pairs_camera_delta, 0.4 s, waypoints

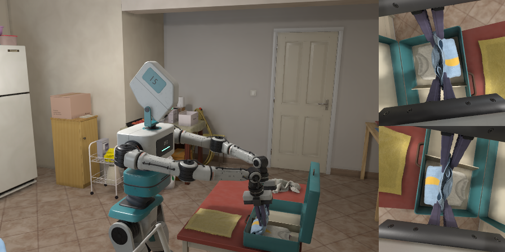R 350 463 1604, 23 93 29, 92 -11 -37, 9. L 389 442 1704, 10 99 -2, -92 10 37, 8. Base. Camera 895, 0 -98 -21

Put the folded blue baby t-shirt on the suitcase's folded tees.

R: position x=+10 y=+4 z=-2 rotation rx=-0.8 ry=+0.5 rz=-2.5 grip=-3 | L: position x=+9 y=+5 z=-2 rotation rx=-0.9 ry=+0.4 rz=-2.2 grip=-1 | base forward=+0 left=+0 turn_left=+0.0
